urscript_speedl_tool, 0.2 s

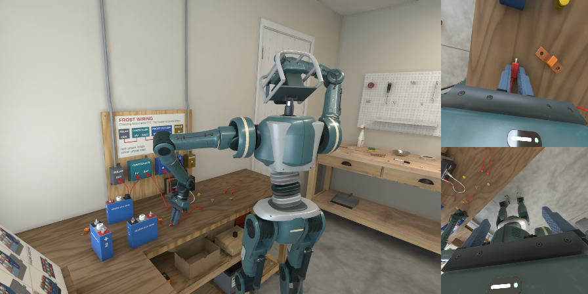R 324 16 1363, 0 100 0, 97 0 26, 110. L -217 637 1062, -26 93 -25, -68 0 73, 15. Base. Camera 654, 1 22 97, 100 -3 0

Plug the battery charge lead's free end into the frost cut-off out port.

speedl(in_tool([0.000, 0.000, 0.000, 0.00, 0.00, 0.00]), a=5) # right
rq_move(0) # right
speedl(in_tool([0.000, 0.000, 0.000, 0.00, 0.00, 0.00]), a=5) # left
rq_move(255) # left
set_base([0.000, 0.000, 0.00])
